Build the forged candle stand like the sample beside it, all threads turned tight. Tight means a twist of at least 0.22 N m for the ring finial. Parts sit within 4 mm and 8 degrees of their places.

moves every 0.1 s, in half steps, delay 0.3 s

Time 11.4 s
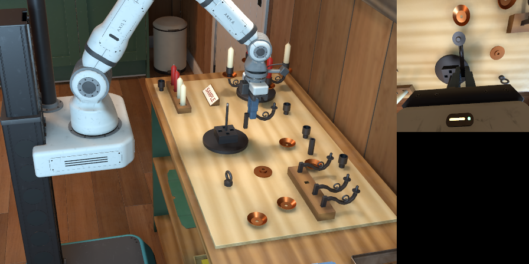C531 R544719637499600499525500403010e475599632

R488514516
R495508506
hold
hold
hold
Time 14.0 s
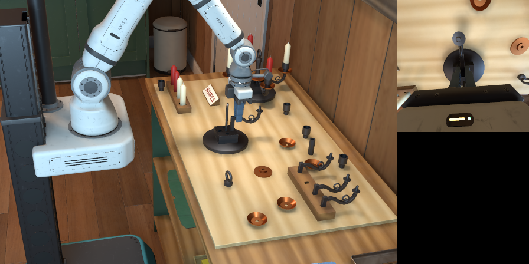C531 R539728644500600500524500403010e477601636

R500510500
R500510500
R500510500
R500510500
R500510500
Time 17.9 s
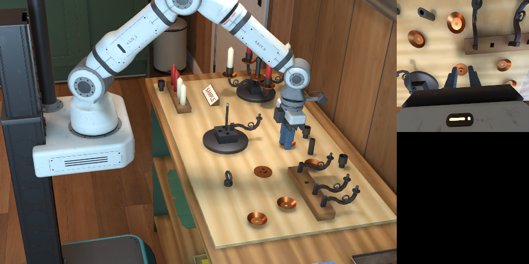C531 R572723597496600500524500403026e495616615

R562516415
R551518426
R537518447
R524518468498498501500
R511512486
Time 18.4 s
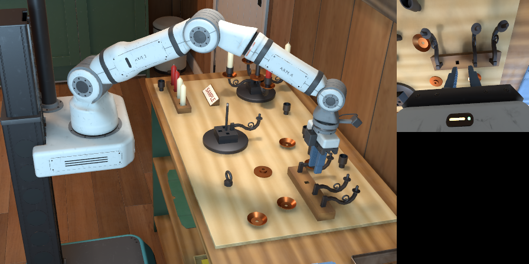C531 R591727571494600499524501403026e510641600

R503506497500500500500
R500502500
hold
hold
hold
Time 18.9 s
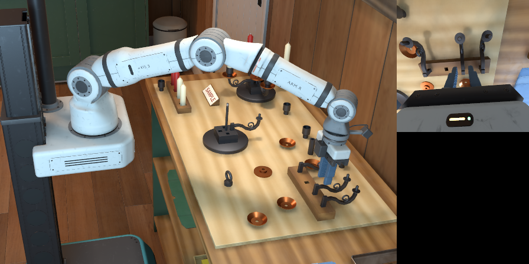C531 R594729567494600499524500403026e513648598

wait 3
R498506499
R496514499500502500500
R496522499
R498524501
R498524501
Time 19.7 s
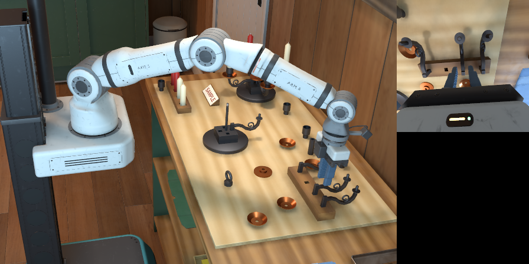C531 R594731566494600499524500403026e513648598

R498518501500500500474
R500508500
R500502500
hold
hold
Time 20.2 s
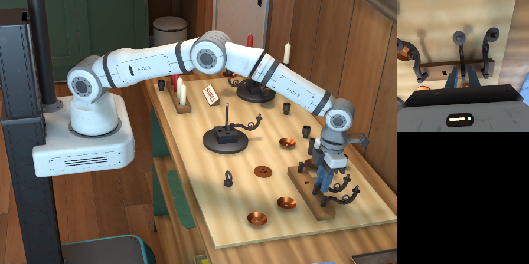C531 R593736567494600499523500403019e513650597

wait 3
R500482500
R501462502
R497448505499496498500
R488446516499492498500
R472444538502480499500
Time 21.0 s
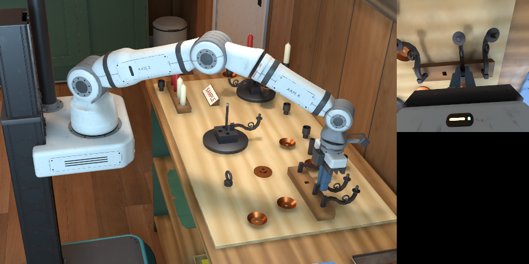C531 R593734567494600499523500403010e513648597

R452442558502468499500
R439442574499460498500
R430442581499458498500
R427446586502454499500
R427450586502452499500
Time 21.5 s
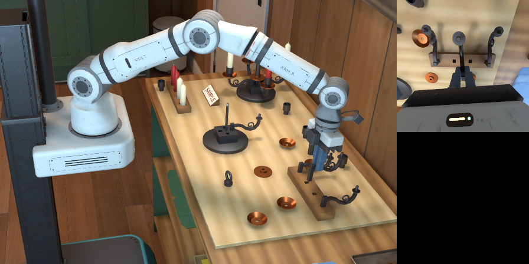C531 R586720576495600498540500409010e503628605

R428454588502452499500
R427456591502452499500
R425458591502452501500
R425462591502452501500
R425466591504452499500
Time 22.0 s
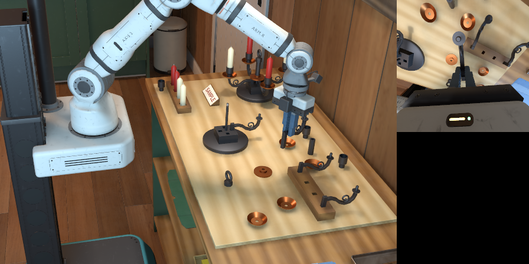C531 R569708597498600497572499431010e488609616

R425468591504450499500
R423470594502450501500
R423476594502450501500
R424486595504450501500
R425496593504450501500
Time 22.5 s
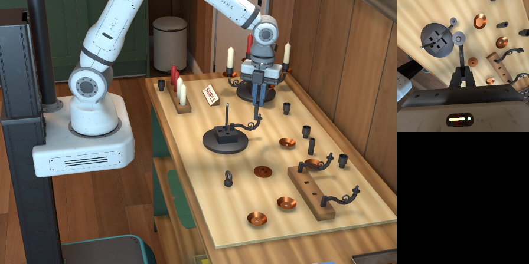C531 R548699621500600498595500470010e467595626

R434516580502456501500
R448534563502466501500
R470556538502480501500
R488572516
R499586504
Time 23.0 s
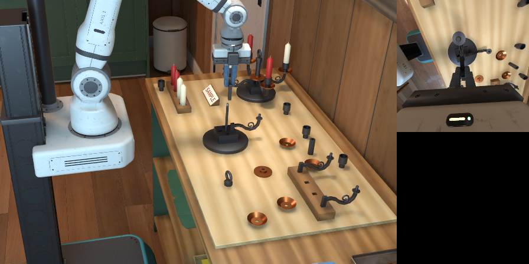C531 R527698646500600500599500517010e450589633

R501586502500500500500
R500568500
R500546500
R499524498
R499510498
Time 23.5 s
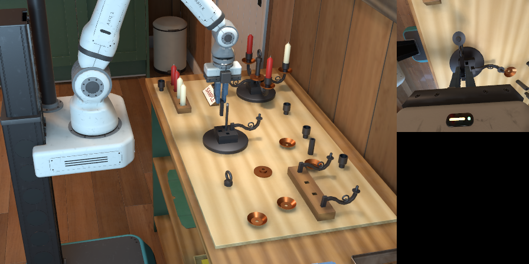C531 R524719650499600500597501523010e463594637

hold
R500500500
hold
hold
hold
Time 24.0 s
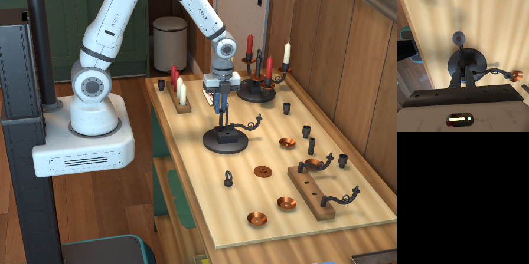C531 R524724650499600500597501523010e465595637

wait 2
R501500502
R505502503
R509504502498498499500
R509504502
R509502502498500499500
R509502502
R507504502
R504504501
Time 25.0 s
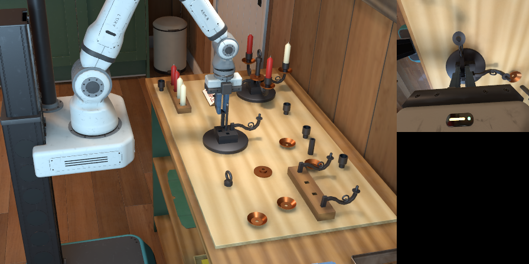C531 R526725651500600499597500524010e467596638

R500504500
R500504500
R500506500
R500508500
R498510501
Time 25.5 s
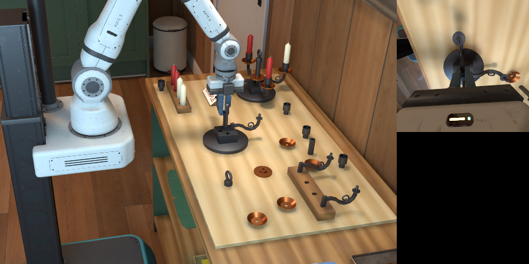C531 R527726651500600498597500523010e469597639

R498510501
R500508500
R500510500
R500510500
R498510501
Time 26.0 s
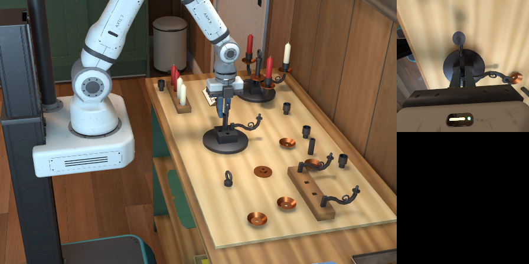C531 R527729651500600498597500524010e471598639

R500510500
R500510500
R500510500
R498508501
R498506501
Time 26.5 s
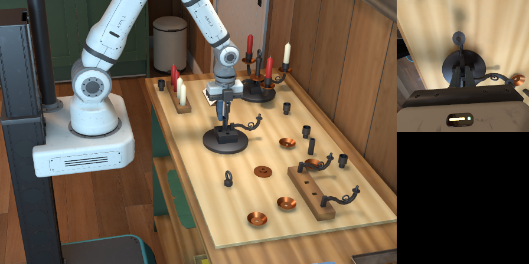C531 R527732651500600498597500524010e473599640

R500504500
hold
R500502500
hold
hold
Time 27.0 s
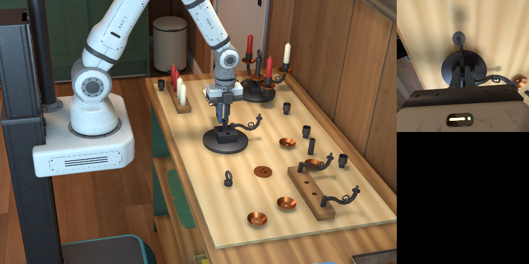C531 R527734651500600498597500524010e474600640

R500498500
hold
hold
hold
R500500500500500500510
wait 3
R500494500
R500478500
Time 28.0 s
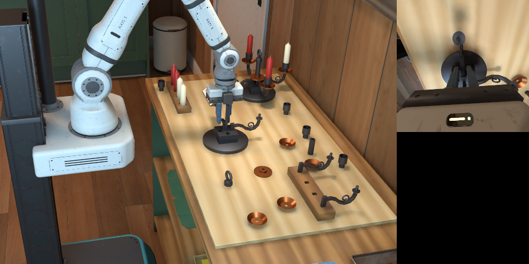C531 R527734651500600498597500524020e474600640

R500456500
R500430500
R500414500
R500414500
R503428495500502500506
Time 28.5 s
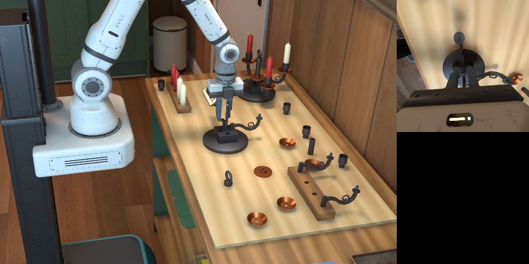C531 R527725651500600498597500523020e468596638

R515448479500510500500
R529466458500518500500
R550482435498530501500
R561494417498538501500
R568502405498544501500
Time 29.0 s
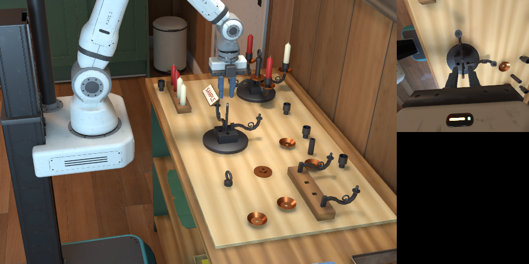C531 R530708646501600498599500517026e458592634

R570508400498546501500
R570512400498546501500
R571516402498546501500
R571518402498544499500
R571520402498544499500
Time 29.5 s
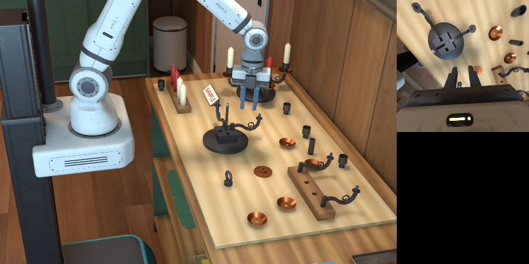C531 R546708624499600497598501481026e469596629

R569520402498546501500
R569522402498546501500
R569524402498544499500
R570526404498544499500
R570528404498544501500
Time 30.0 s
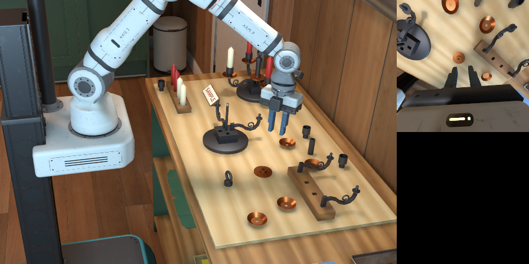C531 R565712598497600497582501443026e486607617

R570530404498544501500
R570532404498544501500
R566532407498542501500
R561534417498538501500
R550534431499532498500
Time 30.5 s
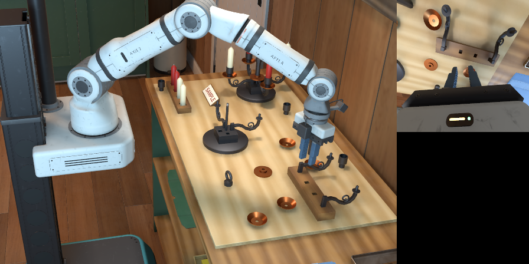C531 R584720572495600498552501414026e502627603

R534530454499522498500
R519522473499512498500
R509512489
R503506497
hold
